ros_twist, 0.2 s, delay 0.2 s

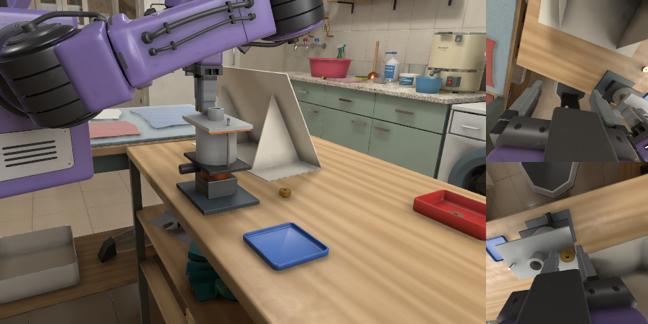R 422 -60 192, 0 0 -100, 32 95 0, 36. L 490 145 259, 0 0 -100, 0 -100 0, 94. Base. Camera -65 -711 328, 65 70 -31, 74 -68 2

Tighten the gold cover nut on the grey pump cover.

right_twist: {linear: {x: 0.001, y: -0.002, z: -0.002}, angular: {x: 0.00, y: 0.00, z: 2.22}}
right_gripper: {position: 0.036}
left_twist: {linear: {x: 0.000, y: 0.000, z: 0.000}, angular: {x: 0.00, y: 0.00, z: 0.00}}
left_gripper: {position: 0.094}
cmd_vel: {linear: {x: 0.000, y: 0.000}, angular: {z: 0.00}}
